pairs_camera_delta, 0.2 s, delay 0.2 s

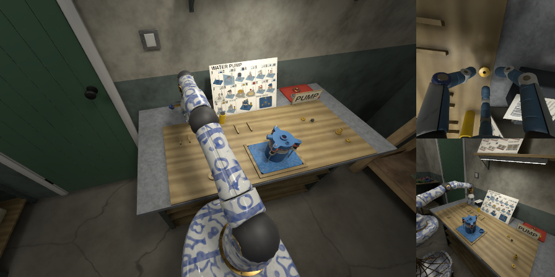R -102 -113 942, 0 63 77, 15 -77 63, 41, tips 0 -29 147, 24 14 147, -25 14 147. Base. Camera 704, 0 -64 -77

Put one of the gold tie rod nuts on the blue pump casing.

position x=+5 y=+17 z=+18 rotation rx=+0.0 ry=-0.7 rz=-0.1 grip=-1 thumb thumb_x=+0 thumb_y=+0 thumb_z=+0 index index_x=+0 index_y=-1 index_z=+0 middle middle_x=+0 middle_y=+0 middle_z=+0 | base forward=+0 left=+0 turn_left=+0.0
